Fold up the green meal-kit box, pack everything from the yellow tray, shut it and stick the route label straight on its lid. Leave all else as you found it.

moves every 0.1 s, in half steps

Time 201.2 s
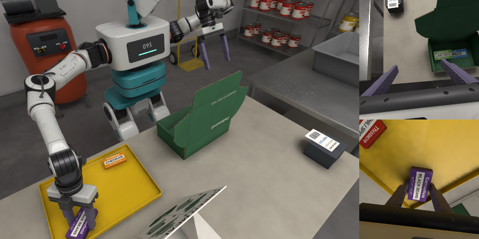C541 R421678324496598482598501483060e385596398 L546614483530589465423500436128e561568571

R500500500500500500490
R500500500500500500490
R500496500500500500490
R500476500
R500452500
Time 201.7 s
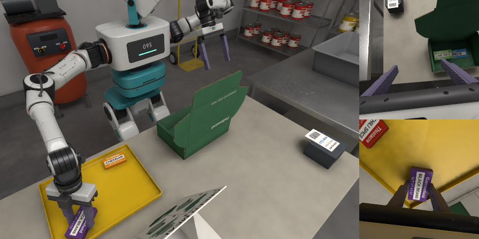C541 R421676324496598482599501483055e384595399 L546614483530589465423500436128e561568571

R500442500e496470504
R500446500
R502468502
R500490500
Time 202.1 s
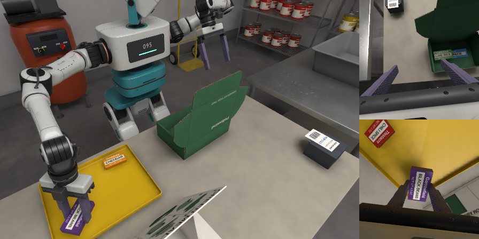C541 R421666325496598483599500483055e383590399 L546614483530589465423500436128e561568571

hold
hold
R514458522500502500500
R527424547500506500500
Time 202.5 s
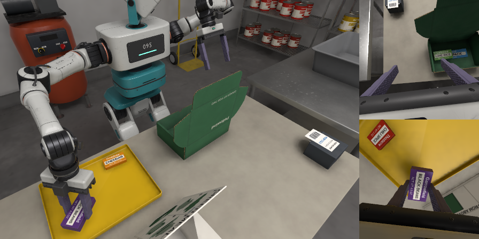C541 R423660328496598482598500482055e382588400 L546614483530589465423500436128e561568571

R541438575500510500500
R550474595502512500500
R556490601502514500500
R558490603502514500500
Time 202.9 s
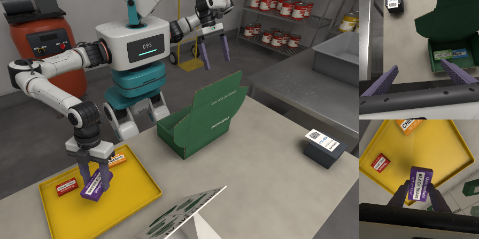C541 R434654348494598482596501472055e376584402 L546614483530589465423500436128e561568571

R558488605502514500500e506482502
R558488605502514498500e514478500
R560490605502514498500e522480498
R560492605502514500500e534478497
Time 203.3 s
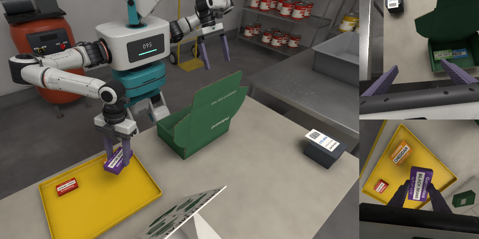C541 R447651371493598483593500462055e379580402 L546614483530589465423500436128e561568571

R560492605502514500500
R564490601502514500500
R568492597502516500500
R572494593502516500500
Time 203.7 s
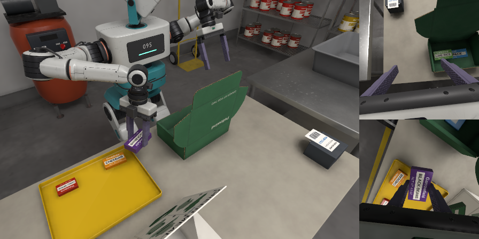C541 R462649393490598484587501451055e392575401 L546614483530589465423500436128e561568571

R580494590502518498500e590474506
R584496584500520498500e598474514
R591498576500522498500e606482520
R595500570500522498500
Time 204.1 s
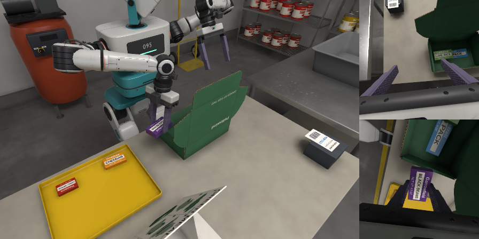C541 R481649411488598486578501438055e414570404 L546613483530589465423500436128e561568571

R599500566500522498500
R599504562500524498500
R591518554500522498500
R577534543500518498500
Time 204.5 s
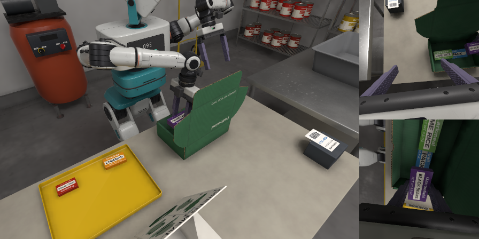C541 R502652425486598488566501425055e438572413 L546614483530589465423500436128e561568571

R544558525500510498500
R514578506e522532502
R502584498
R500578498
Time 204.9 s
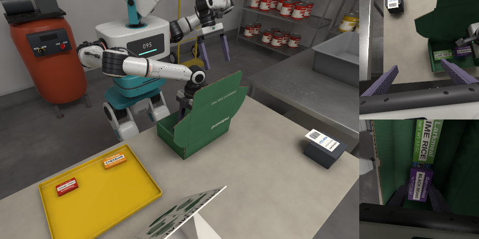C541 R506666427486598489564500423055e446579415 L546613483530589465423500436128e561568571

R500558498
R500536498
R498516500
hold
R500506500
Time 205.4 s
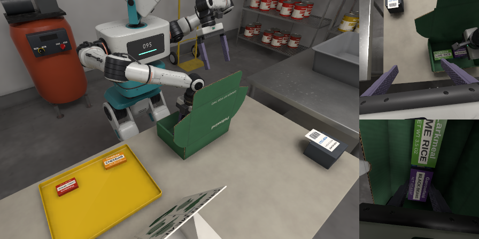C541 R506675426486598489564500423055e447584415 L546614483530589465423500436128e561568571

hold
R500506500500500500515
hold
hold
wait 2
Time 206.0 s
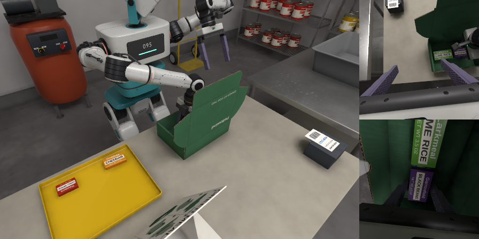C541 R506676427486598489564501423070e447584415 L546614483530589465423500436128e561568572

hold
R500490500
R500446500
R498402498
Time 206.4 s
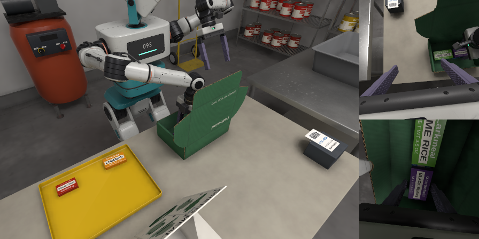C541 R506671427486598489564500423070e446582415 L546614483530589465423500436128e561568571

R486388492500502498500
R468398483502502498504
R439436463502504498500
R411476446504506498503e401478458
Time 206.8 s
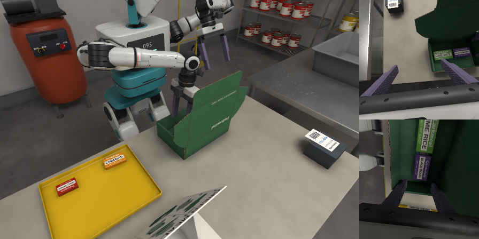C541 R498650422488599489563499422070e435571411 L546614483530589465423500436128e561568572

R397496438504506496500
R397498440504506496504
R395504442504508498500
R395512446504508496500
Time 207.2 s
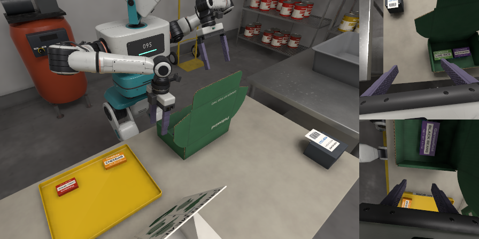C541 R475649409491599493559499419074e408571402 L546614483530589465423500436128e561568572

R395518448504508496500e378522492
R393522452504508496504e382530502
R395528456504508496500e384540510
R395534460504508496500e386546520
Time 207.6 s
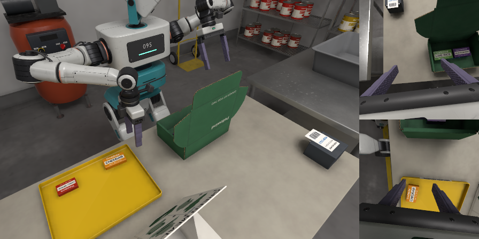C541 R452654398496600497554499416078e380579402 L546614483530589465423500436128e561568572

R395538462504508496500e391548530
R403538466504508496500e403546536
R440524481
R482506494500502500505
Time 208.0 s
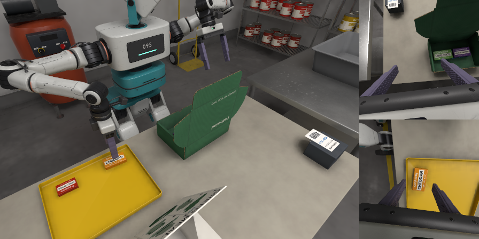C541 R432662391500600500549500413078e360588409 L546613483530589465423500436128e561568572

R500500500
R502500500
hold
R500500500500500500497
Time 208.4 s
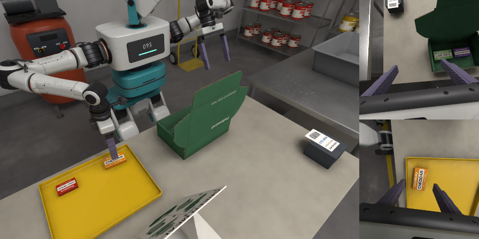C541 R432662391500600499549500413083e360588409 L546614483530589465423500436128e561568571

hold
hold
hold
R502530496500498500482
R502558494500496500481
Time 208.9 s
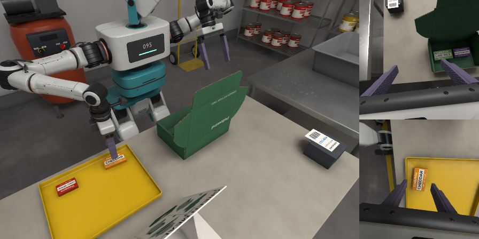C541 R432664391500600499550499413064e360589409 L546613483530589465423500436128e561568571

R500562496
R500550498
R500542498500500500500
R500536500500500500489
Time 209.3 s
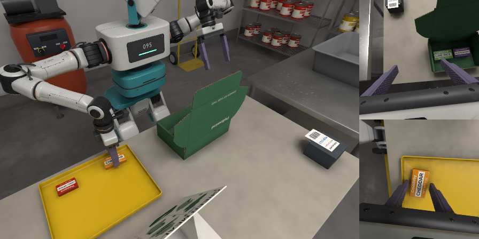C541 R432676390499600500551500414061e362591407 L546614483530589465423500436128e561568571

R500522502
hold
hold
R500500500500500500460
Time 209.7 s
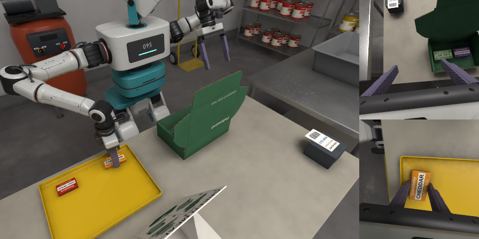C541 R432679391499600500551500414050e362592407 L546614483530589465423500436128e561568571

R500500500500500500460
R500496500500500500490
R500476500500500500490
R500452500500500500490
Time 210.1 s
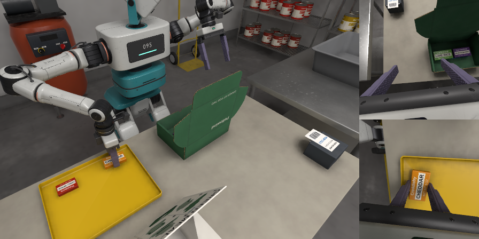C541 R432677391499600500551500414049e362592407 L546614483530589465423500436128e561568571

R500444502
R500448500
R500468500
hold
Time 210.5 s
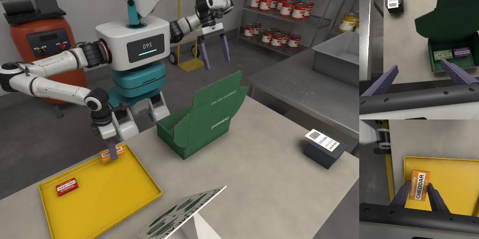C541 R432667391500600500551500414049e360590409 L546614483530589465423500436128e561568571

hold
hold
hold
hold
R520458506500498500500e516478494
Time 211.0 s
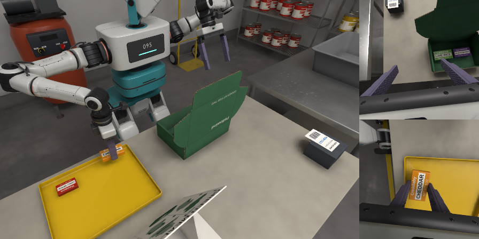C541 R433666391499600500551500414049e360590408 L546614483530589465423500436128e561568571

R544420515500496500500e532458489
R574428525500494500500e560450479
R595458534500494500500
R605474540500494500500
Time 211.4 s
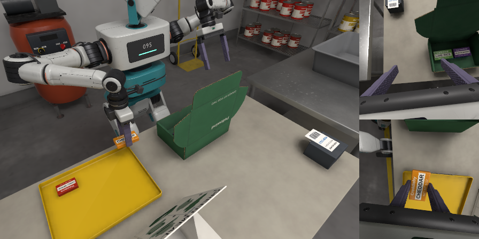C541 R450652397499600499554500416049e374580404 L546614483530589465423500436128e561568571

R605480546500494500500
R603484550500494498500e600468490
R601488554500494498500e598472498
R599492558500494498500e600480504
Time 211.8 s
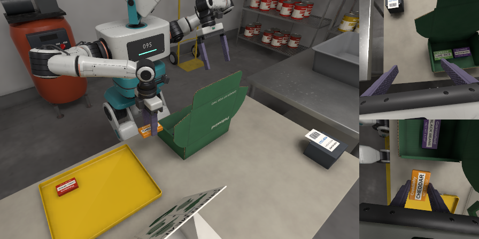C541 R471649407499600499558500418049e397573401 L546613483530589465423500436128e561568571

R599496562e600488510
R597498562500496498500e600490518
R597500564e600492526
R597500564500496498500e597496532
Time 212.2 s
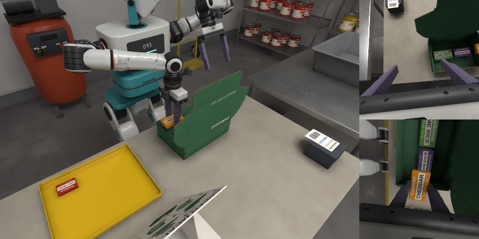C541 R493649421499600499560500420049e421570406 L546614483530589465423500436128e561568571

R595500566e595502538
R595502564500496498500e593506546
R595502564500496498500e591510552
R595502564500496498500e589514560
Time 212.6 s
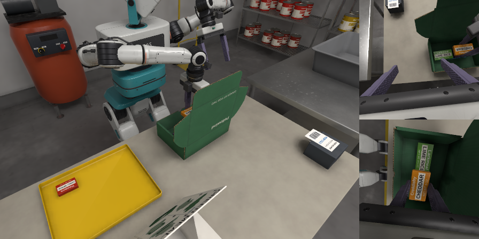C541 R517649438498600500563501422049e443572416 L546613483530589465423500436128e561568571

R589510560500496498500
R563538541
R536564521
R516576506
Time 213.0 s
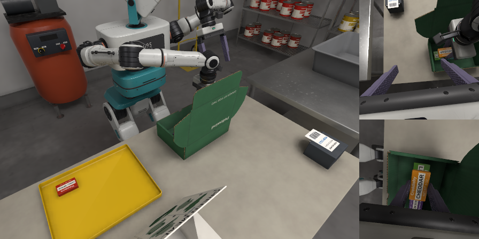C541 R529659446499600500564501423049e458579427 L546614483530589465423500436128e561568571

R504576500
R500558498
R498536498
R498516500
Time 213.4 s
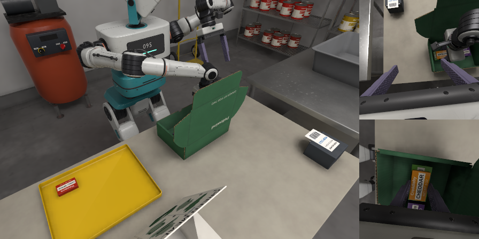C541 R529670446499600500564500423049e459586426 L546613483530589465423500436128e561568571

hold
hold
R500506498500500500515
hold
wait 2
